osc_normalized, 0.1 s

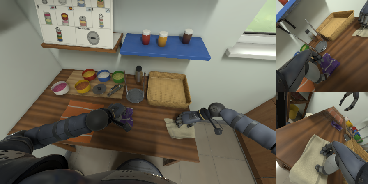R 417 -245 17, 0 -1 -100, -9 100 -1, 42, tips 15 18 125, 21 75 125, 4 75 125, -12 76 122, -28 78 109. L 356 133 152, 0 0 -100, -98 20 0, 42, tips 15 -18 125, 21 -75 126, 4 -76 126, -13 -76 122, -27 -78 110. Base. Head 8 52. Camera 125 10 696, 61 9 -79, 14 -99 0

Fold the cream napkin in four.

[-0.005, -0.001, -0.009, 0.000, 0.000, 0.000, 0.13, 0.000, 0.000, 0.000, 0.000, 0.000, 0.000, 0.000, 0.000, 0.000, 0.000, 0.000, 0.000, 0.000, 0.000, 0.000, 0.000, 0.000, 0.000, 0.000, 0.000, 0.000, 0.12, 0.000, 0.000, 0.000, 0.000, 0.000, 0.000, 0.000, 0.000, 0.000, 0.000, 0.000, 0.000, 0.000, 0.000, 0.000, 0.000, 0.000, 0.000, 0.000, 0.000]
